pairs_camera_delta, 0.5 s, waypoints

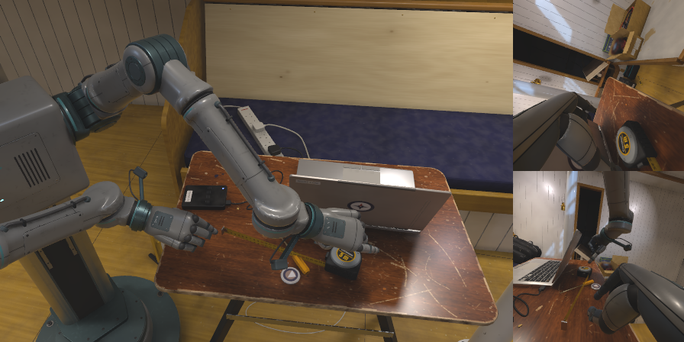R -106 129 905, 58 34 74, 77 10 -64, 1, tips 15 33 122, 16 62 122, 6 36 87, -8 31 78, -18 32 70. L 187 152 844, 30 31 90, -94 -9 34, 63, tips 15 9 122, 16 -102 119, 6 -36 87, -8 -31 78, -19 -32 71. Camera 1552, -2 -73 -68

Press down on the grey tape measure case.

R: position x=+7 y=+0 z=+5 rotation rx=+2.4 ry=+2.4 rz=+0.7 grip=+1 thumb thumb_x=+0 thumb_y=+0 thumb_z=+0 index index_x=+0 index_y=+0 index_z=+0 middle middle_x=+0 middle_y=+0 middle_z=+0 ring ring_x=+0 ring_y=-1 ring_z=+0 little little_x=+0 little_y=+0 little_z=+1 | L: position x=+4 y=+11 z=+18 rotation rx=+1.1 ry=+0.9 rz=+4.5 grip=-1 thumb thumb_x=+0 thumb_y=+0 thumb_z=+0 index index_x=+0 index_y=+0 index_z=+0 middle middle_x=+0 middle_y=+1 middle_z=+0 ring ring_x=+0 ring_y=+0 ring_z=+0 little little_x=+0 little_y=+0 little_z=+0
